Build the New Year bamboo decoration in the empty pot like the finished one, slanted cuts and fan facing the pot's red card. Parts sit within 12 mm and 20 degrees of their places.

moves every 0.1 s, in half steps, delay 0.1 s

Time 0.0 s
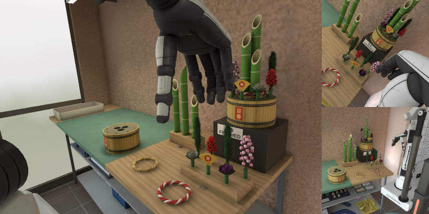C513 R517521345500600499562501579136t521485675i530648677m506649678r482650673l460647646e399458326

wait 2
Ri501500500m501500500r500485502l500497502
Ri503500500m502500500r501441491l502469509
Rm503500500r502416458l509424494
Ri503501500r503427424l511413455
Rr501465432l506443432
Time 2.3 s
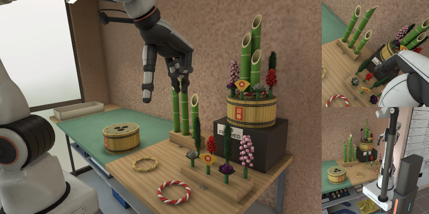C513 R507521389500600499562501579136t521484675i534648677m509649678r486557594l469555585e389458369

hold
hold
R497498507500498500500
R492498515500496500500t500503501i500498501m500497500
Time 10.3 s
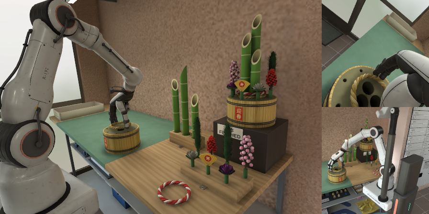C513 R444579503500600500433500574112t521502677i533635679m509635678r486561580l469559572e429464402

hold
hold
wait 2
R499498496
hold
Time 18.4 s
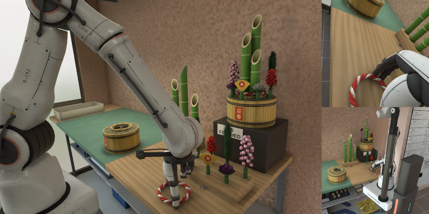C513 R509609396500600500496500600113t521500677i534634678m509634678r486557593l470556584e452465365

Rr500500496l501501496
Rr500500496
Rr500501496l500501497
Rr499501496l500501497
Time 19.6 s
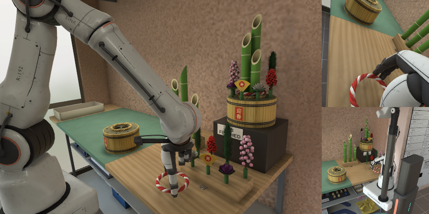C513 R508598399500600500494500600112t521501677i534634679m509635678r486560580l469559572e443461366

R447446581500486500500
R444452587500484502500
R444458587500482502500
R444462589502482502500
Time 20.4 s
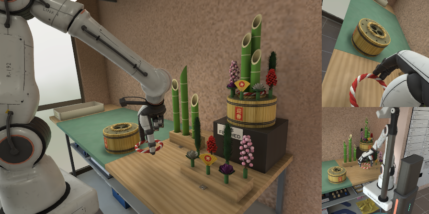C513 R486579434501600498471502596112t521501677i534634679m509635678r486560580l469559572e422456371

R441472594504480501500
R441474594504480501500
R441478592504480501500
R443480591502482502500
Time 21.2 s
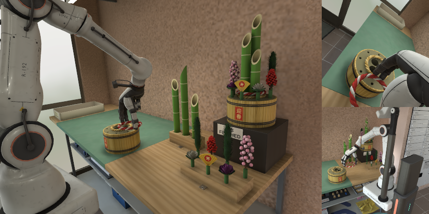C513 R461569475500600498445501584112t521501677i534634679m509635678r486560580l469559572e424457381

R441496594504484501500
R446504589502486502500
R454514573502490502500
R464526556504492501500
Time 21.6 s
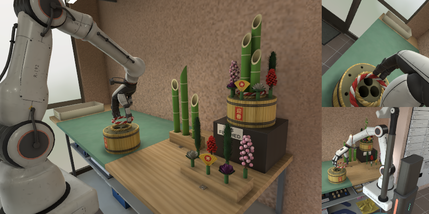C513 R449568495500600498436502577112t521501677i534634679m509635678r486560580l469559572e427461393

R482532529
R494534511
R500522500
R502508498502500502500
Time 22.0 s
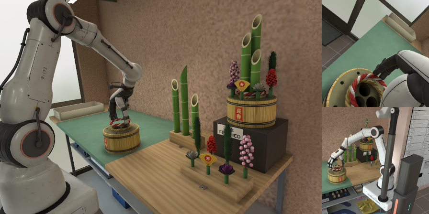C513 R444575503500600499433501574112t521501677i534634679m509635678r486560580l469559572e429464401

hold
hold
hold
hold
R501496496
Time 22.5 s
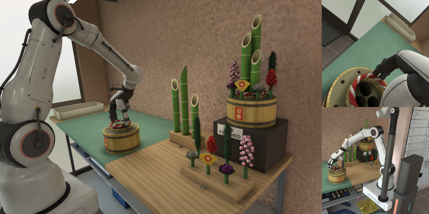C513 R444576503499600500433500574112t521501677i534634679m509635678r486560580l469559572e429464401

hold
hold
hold
R501502496
R501506496
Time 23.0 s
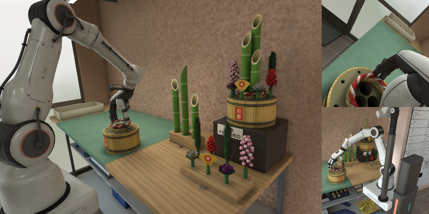C513 R444576503499600500433500574112t521501677i534634679m509635678r486560580l469559572e429464401

R501510496
R499508496
Rt501507501i499497500r500501499
R500500498
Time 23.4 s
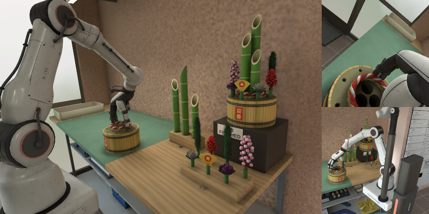C513 R444578503499600500433500574112t521501677i534634679m509635678r486560580l469559572e429464401

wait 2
Rt500506500i499498500m501497500
Rt500502500i500499500m500499500
Rt500499500i500501500m500501500
Rt500499500i500501500m500501500
Rt500498500i500502500m500502500
Rt500498500i500503500m500503500
Rt500493500i500506500m500506500r500499502l500499502
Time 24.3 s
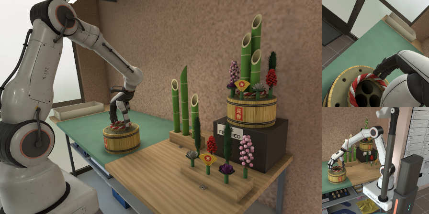C513 R444578503499600500433500574116t522499677i533636678m509636678r486561579l469559572e429464402

Rt500493500i500506500m500506500r500496505
Rt500494500i500503500r500497509l501497507
Ri500501500r500499506l501498505
R500494498r500500504l502497505
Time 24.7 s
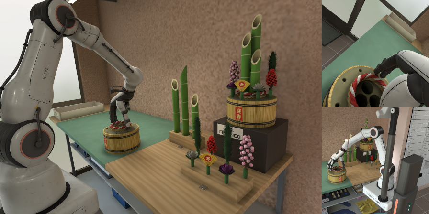C513 R444578503499600500433500574130t522491677i534642678m509642678r486557586l469557577e429464402

R500474498r500500503l501499506
R500452498
R499438496r500500503
R503438495t500503500i500498500m500496500r500500504l500500502
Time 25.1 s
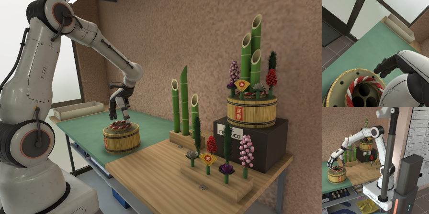C513 R444572503500600500433500574131t522490677i534642678m509642678r486557590l470555583e428463400

R518444485500506500500t500509500i500492500m500491500l500500501
R534452471500512500500t500512500i500489500m500487500
R556456453500516500500t500511500i500489500m500487501
R572460441498520500500t500511500i500489500m500488501
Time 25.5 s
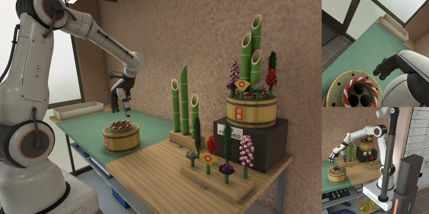C513 R449560499500600501438499578110t522501677i533633678m509632678r486557594l470555585e426461393

R581468433498524500500t499511500i500489500m500488500
R583472431498526500500t500511500i500489500m500488500
R585476431498528500500t500510500i500489500m500488500
R585478431498528498500t500509500i500489500m500489500
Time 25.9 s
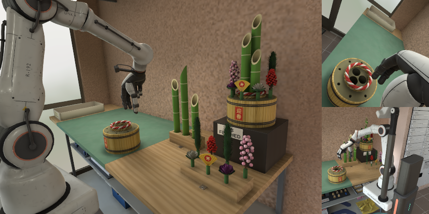C513 R466553485499600501453499588083t521513677i533619678m509617678r486557594l470555585e425458383

R585480431498530498500t500509500i500489500m500495500
R585482431498530498500t500508500i500495500m500496500
R585486431498530498500t500503500i500497500
R587486431498532498500t500503500
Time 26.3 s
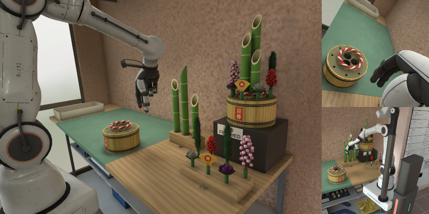C513 R484549470499600501474499596063t521524677i533608678m509608678r486557594l470555585e423456377

R587486431498534498500i500497499m500498499r500500499l500500499
R589488428498534498500i500499500m501500500r499500500l501500500
R587490429498532498500
R585490431498532498500m500501500r500500501
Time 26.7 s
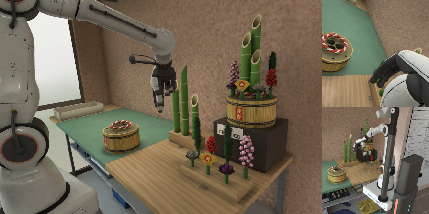C513 R503547455499600501498499600060t521525677i533607678m509607678r486557593l470555584e423456373

R587492433498534498500
R587494431498534498500
R585496431497532496500
R587496431497534496500
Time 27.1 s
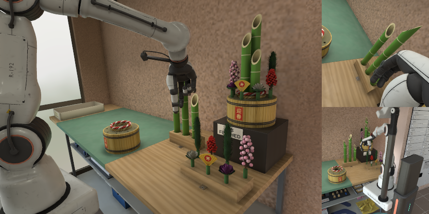C513 R521545440499600501523499597060t522526677i533607678m509608678r486557594l470555585e425456372

R587496431498532498500
R589498430498532498500
R589500430498532498500
R585502431498530498500
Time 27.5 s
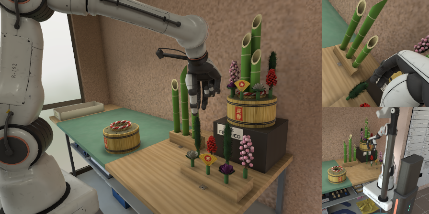C513 R540544425499600501546500589060t521526677i533607678m509608678r486557594l470555585e431457371

R585504431497528496500
R585508431497526496500
R585512433498526498500
R583518433500524498500
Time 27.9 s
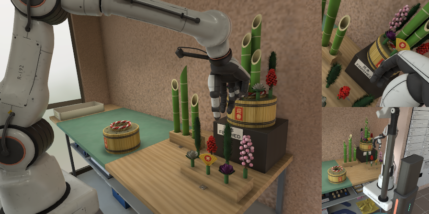C513 R558546410499600500563501578060t521526677i533607678m509608678r486557594l470555585e440460370

R570524443499520496500
R554530456497516496500
R531532477498510498500
R513532490
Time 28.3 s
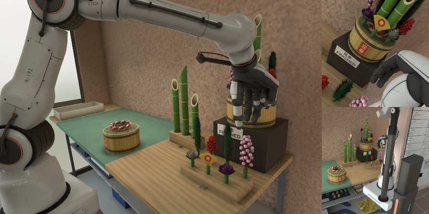C513 R572551398499600500573501568060t521526677i533607678m509608678r486557594l470555585e451464368

R502520498499502496500
hold
hold
hold
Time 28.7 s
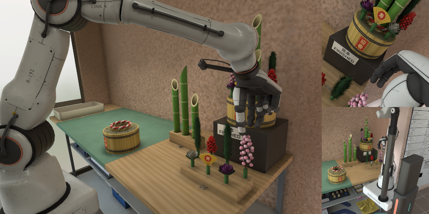C513 R573555398500600500574500567060t521526677i533607678m509608678r486557594l470555585e452465368

hold
hold
R498498502
R496498503
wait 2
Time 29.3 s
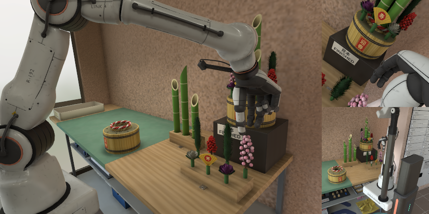C513 R573555398500600500574500567060t521526677i533607678m509608678r486557594l470555585e452465368

hold
R494510499
R492524497
R493540497
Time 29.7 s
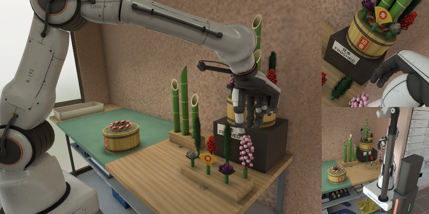C513 R572556398500600500574500567060t521526677i533607678m509608678r486557594l470555585e452465368

R496550499
R496556501
R498552500500500500500t500503500i500496500m500498500
R498538498t500509500i500491500m500492500
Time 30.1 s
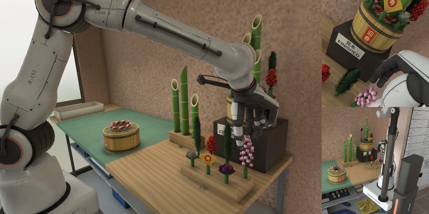C513 R572567398500600500574500567060t521526677i533607678m509608678r486557594l470555585e454466368

R498524498t500512500i500487500m500488500
R498510498t500512500i500489500m500488500
R496506501t500504500m500495500
R498502500t500499500i500498500m501500500
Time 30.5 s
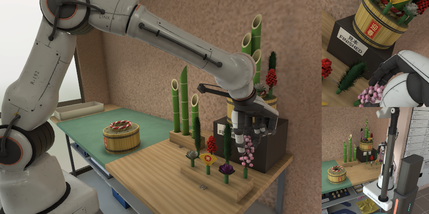C513 R572572398500600500574500567037t522537677i534594679m509596678r486557594l470555585e457467368

Rt500503498i500498499m500499499r500500499l500500499
Rt500507498i500497499m500498499r500500496l500500496
Rt500505499i500499499m500499499l501500496
Ri500498500m500498500r500500496l501501496
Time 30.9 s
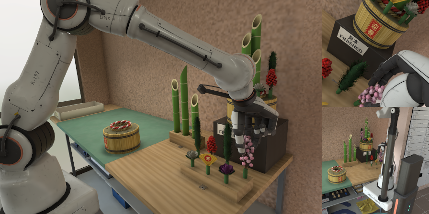C513 R572573398500600500574500567036t521537676i534593678m509596677r486557592l470555582e457467368

Rr500500496l501501497
Ri499497500r500501496l500501497
Rm500497499
Rt501504499r499501498l500501498
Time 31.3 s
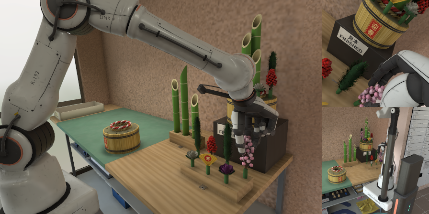C513 R572573398500600500574500567035t521538676i534593678m509595678r486558587l470556578e457467368

hold
R498494500
R498476500
R498454500
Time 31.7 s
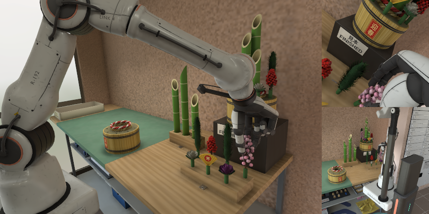C513 R572572398500600500574500567034t522538676i533592678m509595677r486558585l470557577e457467368

R496438499
R495430497t500504500i500497499r500501499
R495420493500502500500
R494408487r500501498
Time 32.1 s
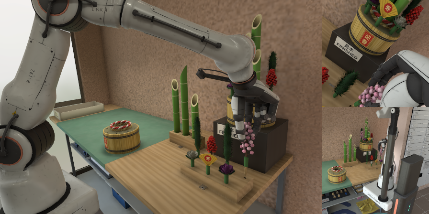C513 R572559397500600500574500567034t522538676i533592678m509594677r486558585l470557577e453465368

R489400479498504500500l500501499
R484400474498506500500t500505499m500498500
R474398477498506500500t500506499i500497500m500497500r500501499
R465402485r500501498l501500499
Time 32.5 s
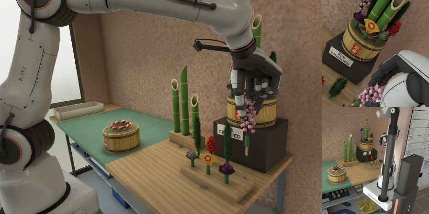C513 R569538393501600499577500564033t522538677i534592678m509594678r486559584l469558576e445462367

R458406506498498500500i500496499
R452416529498494500500t500506499m500497499l501500499
R447428552500490502500
R445440569500486502500
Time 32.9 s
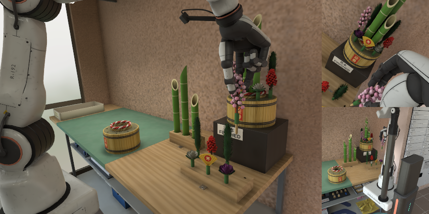C513 R560519395502600498576500565032t521539677i534591678m509594678r486560582l470558575e436458367

R443450581500484502500
R442458585500482502500
R442464585502482502500
R440470588502480500500
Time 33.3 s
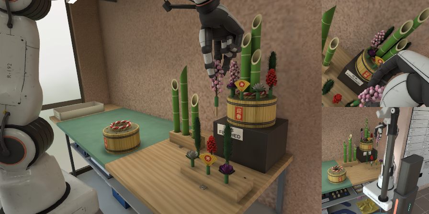C513 R549509412502600498567500574032t521539677i534591678m509594678r486560582l470558575e429457369

R440476586502480502500
R438478586502480502500
R436480586502482502500
R434486585502482502500
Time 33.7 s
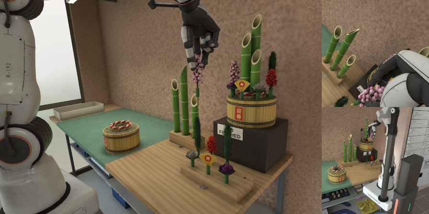C513 R536504431502600499556500583032t521539677i534591678m509594678r486560582l470558575e424456370

R430488585502480502500
R429490583502480502500
R429492579504480501500
R426496578504480501500t501506499m500497499l500500499
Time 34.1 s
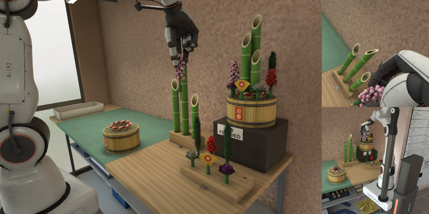C513 R522502450502600499544500590032t521539677i534591678m509594678r486560582l470558575e421456371

R424500576502480502500
R422502574500480502500
R422504572503480504500
R420506572503480504500
